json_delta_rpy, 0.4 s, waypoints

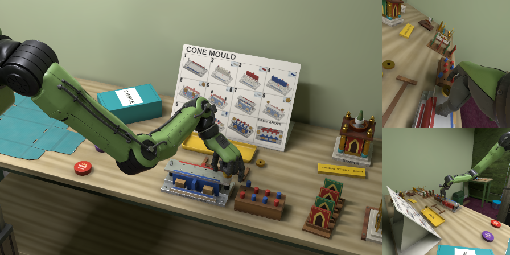R 415 -555 80, 0 -2 -100, -29 -96 2, 49, tips 16 3 125, 16 91 125, 6 43 74, -10 40 65. Base. Camera -878 -886 1180, 77 27 -57, 33 -94 1

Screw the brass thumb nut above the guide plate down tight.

{"arm": {"position": {"x": 0.0, "y": 2.4, "z": 4.2}, "rotation": {"roll": -0.2, "pitch": 0.0, "yaw": 0.0}, "grip": 0.52, "thumb": {"thumb_x": -0.4, "thumb_y": -1.0, "thumb_z": -0.5}, "index": {"index_x": 0.2, "index_y": -0.5, "index_z": -0.3}, "middle": {"middle_x": 0.0, "middle_y": 0.1, "middle_z": -0.1}, "ring": {"ring_x": 0.0, "ring_y": 0.1, "ring_z": 0.3}}}
